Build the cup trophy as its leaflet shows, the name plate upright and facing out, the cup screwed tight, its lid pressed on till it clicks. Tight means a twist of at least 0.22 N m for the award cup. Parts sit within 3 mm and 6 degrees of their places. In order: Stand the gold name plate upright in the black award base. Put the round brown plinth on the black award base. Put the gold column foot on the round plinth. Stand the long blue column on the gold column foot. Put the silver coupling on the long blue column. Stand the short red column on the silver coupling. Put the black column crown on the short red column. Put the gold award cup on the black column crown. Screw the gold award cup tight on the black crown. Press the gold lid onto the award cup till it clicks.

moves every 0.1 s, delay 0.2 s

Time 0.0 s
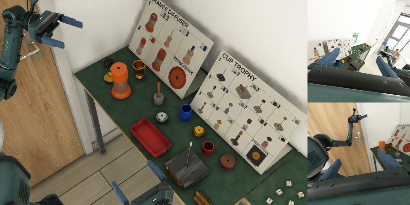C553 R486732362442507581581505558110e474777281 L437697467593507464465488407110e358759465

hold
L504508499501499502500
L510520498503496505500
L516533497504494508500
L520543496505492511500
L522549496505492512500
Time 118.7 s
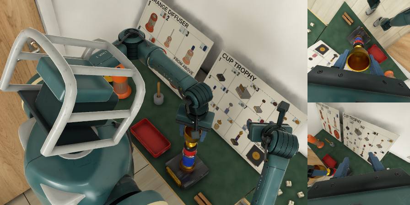C553 R584730402503568573600500495058e557737308 L534750403499600500414500551057e485699460

L500504502500555500500
L500504502500555500500
L501504502500555500500
L501504502500556500500
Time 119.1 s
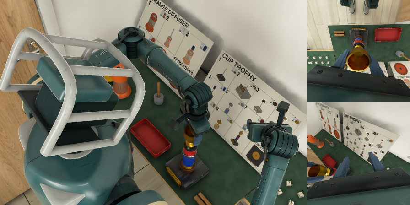C553 R584729402503568573600500495058e557737308 L534750404499600500479500598057e485698460

L501504502500556500500
L501504501500540500500
L501504501500518500500
hold
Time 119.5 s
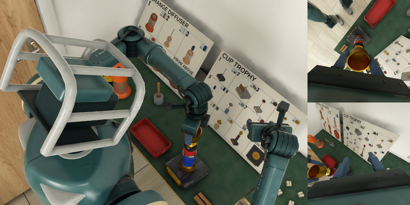C553 R584729402503568573600500495058e557737308 L534750404500600500555500584057e485697460

hold
L501500500
hold
hold
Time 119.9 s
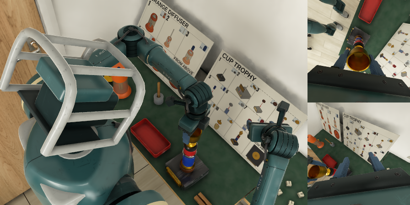C553 R584730402503568573600500495058e557737308 L534750404500600500561500579057e485697460

hold
hold
L500500500
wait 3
L500500500500500500514
L500500500500500500511
hold
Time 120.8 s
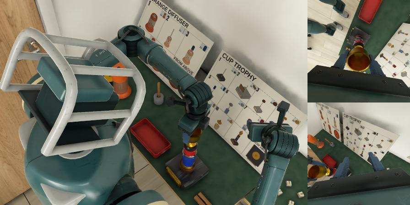C553 R585730402503568573600500495058e557737308 L534750404500600500561500579057e485697461

hold
L500501500500491500500
L500502500500470500500
L500502500500453500500
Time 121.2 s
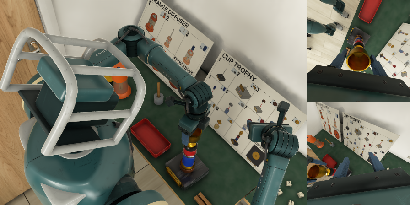C553 R585730402503568573600500495058e557737308 L534750404500600500560500580068e484697460

L500500499500446500500
L500499499499444500500
L500499499499445500500
L500500499500445500500
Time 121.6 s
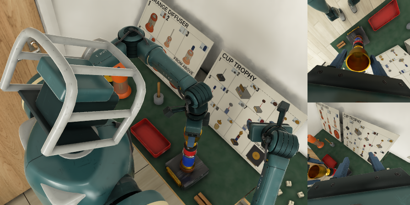C553 R585730402503568573600500495058e557737308 L534751404499600500496500600068e484698460

L501500499500445500500
L501500499500445500500
L501500499500445500500
L501500499500445500500
